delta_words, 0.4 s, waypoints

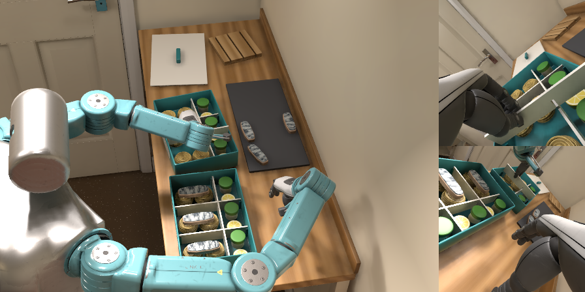R 172 1269 1014, 0 100 0, -40 0 92, 96, tips 15 -11 123, 21 105 124, 4 105 125. L -87 1300 1329, -9 94 33, 33 34 -88, 0, tips 15 -40 124, 21 -51 125, 4 -53 125. Base. Camera 1386, 0 71 70, 100 0 0

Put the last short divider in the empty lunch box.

R right 0t500500501i500501500m500499500 L right 1 down 1 near 6 tipaway 11 ccw 1 tipleft 3 open 1t509455470i496537474m501517490 B500500500
